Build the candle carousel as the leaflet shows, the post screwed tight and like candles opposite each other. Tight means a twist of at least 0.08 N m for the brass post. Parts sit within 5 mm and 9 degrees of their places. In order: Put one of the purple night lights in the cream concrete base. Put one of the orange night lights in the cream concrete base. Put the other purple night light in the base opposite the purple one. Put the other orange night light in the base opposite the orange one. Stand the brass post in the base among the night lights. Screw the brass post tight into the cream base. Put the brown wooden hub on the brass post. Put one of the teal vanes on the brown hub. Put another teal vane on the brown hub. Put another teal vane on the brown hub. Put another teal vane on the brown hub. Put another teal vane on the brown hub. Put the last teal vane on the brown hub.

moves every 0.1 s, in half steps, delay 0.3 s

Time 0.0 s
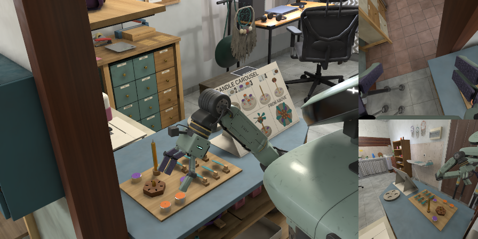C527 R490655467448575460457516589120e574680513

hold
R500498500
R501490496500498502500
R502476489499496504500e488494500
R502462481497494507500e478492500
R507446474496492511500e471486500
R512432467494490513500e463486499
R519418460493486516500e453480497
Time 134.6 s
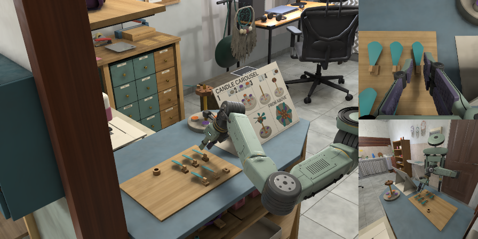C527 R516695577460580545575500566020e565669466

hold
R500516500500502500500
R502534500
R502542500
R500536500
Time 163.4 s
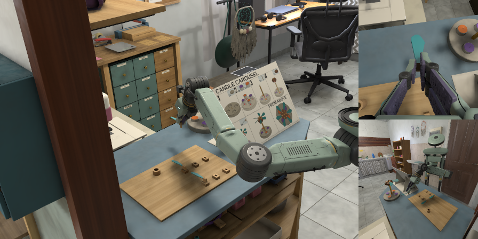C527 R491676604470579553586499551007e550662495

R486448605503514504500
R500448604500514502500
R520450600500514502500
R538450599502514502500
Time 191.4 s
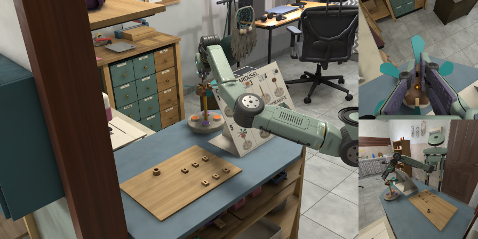C527 R518655665486576563597500522007e554645548

R500504498
R499508496498502498500
R499512494
R501512494500502498500
R501510494500502498500
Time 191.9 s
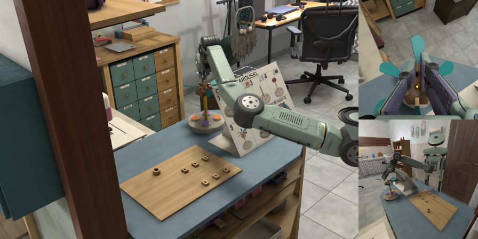C527 R518655665486576563597500522007e554645548

R499510494
R499510496
R500512498500502500500
R500512498
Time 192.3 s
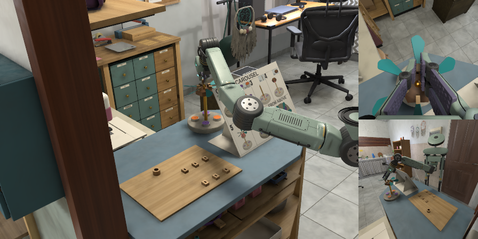C527 R518657663488577563598498521007e553647547

R500512500
R500512500
R500512500
R500508500
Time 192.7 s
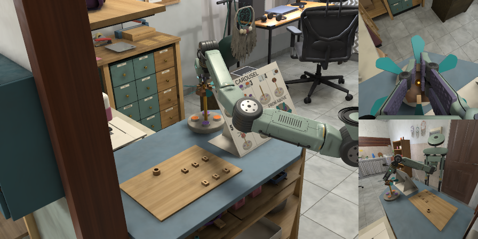C527 R518660663489577563598498520007e552648546

R500504500
hold
hold
R498500500498500500510
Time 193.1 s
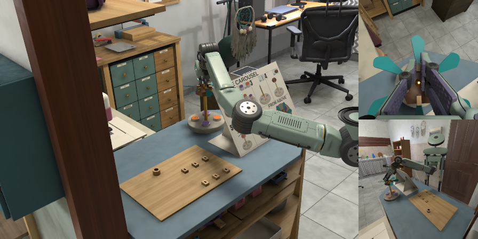C527 R518662663489577563598498520007e552649545

R498500498498500500505
hold
hold
hold
hold
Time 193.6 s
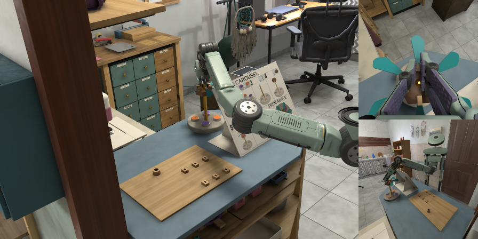C527 R518662663489578562598499520007e552649546

hold
R500484502
R500466502500500500540
R502448500502500500540
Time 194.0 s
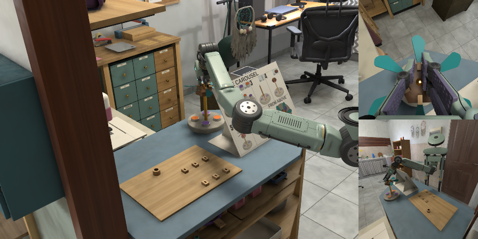C527 R517662663489578562598499520012e552649546

R505444493502496500540
R520446469502490502540
R540452445505484503540
R551462429507480505540
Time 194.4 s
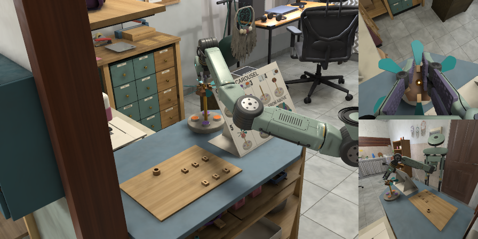C527 R518656663489577562598498520017e553646547

R555470426507478505540
R552476431507478503540
R545478440506482501540
R535482452504486501500e503488453
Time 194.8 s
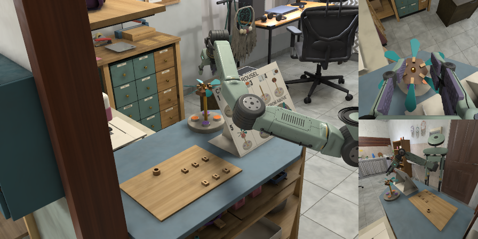C527 R526645651479574564595500532056e552639530

R524488469502490502500
R511496486
hold
hold
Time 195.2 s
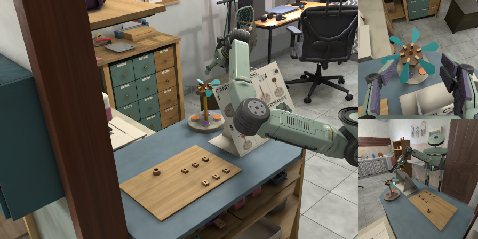C527 R535640640469571564590500544091e552636519

hold
hold
hold
hold
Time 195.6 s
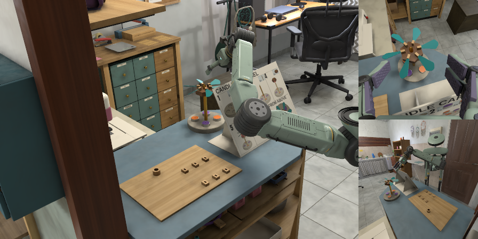C527 R535640639468571563589500545100e552636518

hold
hold
hold
hold
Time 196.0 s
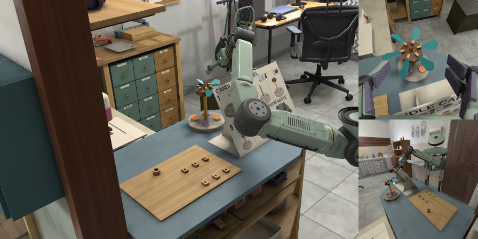C527 R535640639468571563590500545100e552636518

hold
hold
hold
hold
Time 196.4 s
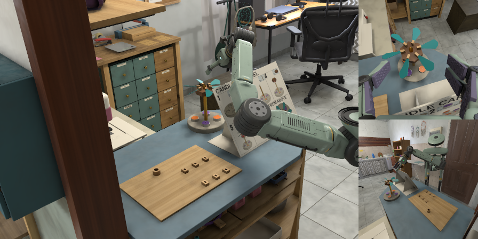C527 R535640639468571563590500545100e552636518

done
